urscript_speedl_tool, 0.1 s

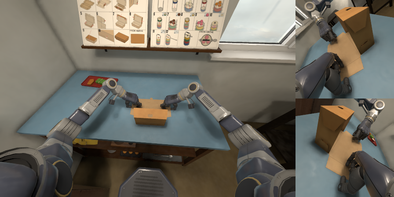R 143 577 414, -7 100 1, -99 -7 11, 20, tips 16 22 106, 17 71 107, 6 43 75, -10 41 66, -21 39 59. L -98 578 430, 7 100 0, -100 7 3, 20, tips 17 -22 106, 17 -71 107, 6 -44 74, -10 -40 66, -21 -39 60. Base. Head 4 48. Camera 574, 0 74 67, 100 0 0

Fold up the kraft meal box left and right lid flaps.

speedl(in_tool([-0.005, -0.002, -0.031, 0.00, 0.00, 0.00]), a=5) # right
rq_move(205) # right
set_thumb([0.000, 0.000, 0.000]) # right
set_index([0.000, 0.000, 0.000]) # right
set_middle([0.000, 0.000, 0.000]) # right
set_ring([0.000, 0.000, 0.000]) # right
set_little([0.000, 0.000, 0.000]) # right
speedl(in_tool([0.004, 0.001, -0.031, 0.00, 0.00, 0.00]), a=5) # left
rq_move(205) # left
set_thumb([0.000, 0.000, 0.000]) # left
set_index([0.000, 0.000, 0.000]) # left
set_middle([0.000, 0.000, 0.000]) # left
set_ring([0.000, 0.000, 0.000]) # left
set_little([0.000, 0.000, 0.000]) # left
set_base([0.000, 0.000, 0.00])
set_head([0.00, 0.00])
